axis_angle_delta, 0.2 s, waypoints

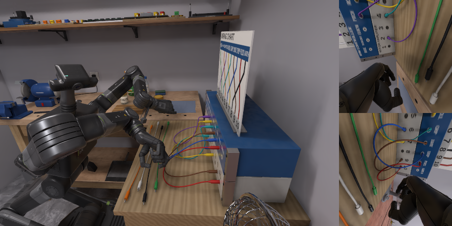R 500 -213 80, 8 -81 -58, 99 14 -5, 12, tips 17 28 106, 17 67 108, 6 43 74, -10 40 66, -21 39 60. L 505 278 79, 8 81 -58, -99 14 6, 12, tips 18 -28 106, 18 -66 108, 6 -43 75, -10 -40 66, -21 -39 60. Base. Camera 612 -694 513, -9 91 -41, 100 8 -4

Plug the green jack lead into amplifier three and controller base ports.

right position: 0.0 0.0 -1.1; rotation: 0.09 -0.66 -0.75 1.0; gripper: 1.2; thumb: 0.0 -0.1 0.0; index: 0.0 0.0 0.0; middle: 0.0 0.0 0.0; ring: 0.0 0.0 -0.1; little: 0.0 0.0 0.0
left position: -0.1 0.0 -1.0; rotation: -0.16 -0.42 0.89 1.7; gripper: 1.2; thumb: 0.0 0.1 0.1; index: 0.0 0.0 0.0; middle: 0.0 0.0 0.0; ring: 0.0 0.0 0.0; little: 0.0 0.0 0.0
base: 0.0 0.0 0.0
